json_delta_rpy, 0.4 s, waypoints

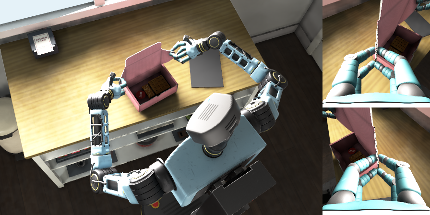R 573 -229 160, 45 64 -62, 80 -60 -4, 0, tips 18 -4 131, 19 9 131, -19 7 130, -19 -4 129. L 574 61 160, 44 -65 -62, -81 -59 4, 0, tips 19 7 131, 19 -7 131, -19 -7 130, -19 2 128. Base. Camera -146 391 1600, 33 -27 -91, -54 -84 5

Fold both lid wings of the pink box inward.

{"right": {"position": {"x": -19.8, "y": 24.7, "z": 0.0}, "rotation": {"roll": 5.5, "pitch": 8.1, "yaw": -17.7}, "thumb": {"thumb_x": 0.1, "thumb_y": 11.2, "thumb_z": -5.5}, "index": {"index_x": 0.0, "index_y": -19.6, "index_z": -10.0}, "middle": {"middle_x": 0.0, "middle_y": -17.1, "middle_z": -8.7}, "ring": {"ring_x": 0.0, "ring_y": 14.0, "ring_z": -7.5}}, "left": {"position": {"x": -23.2, "y": -26.7, "z": 0.0}, "rotation": {"roll": -5.4, "pitch": 8.0, "yaw": 18.0}, "thumb": {"thumb_x": -0.2, "thumb_y": -12.8, "thumb_z": -6.3}, "index": {"index_x": 0.0, "index_y": 17.1, "index_z": -9.8}, "middle": {"middle_x": 0.0, "middle_y": 17.8, "middle_z": -8.8}, "ring": {"ring_x": 0.0, "ring_y": -11.7, "ring_z": -5.9}}, "base": {"forward": -0.1, "left": 0.1, "turn_left": 0.0}}
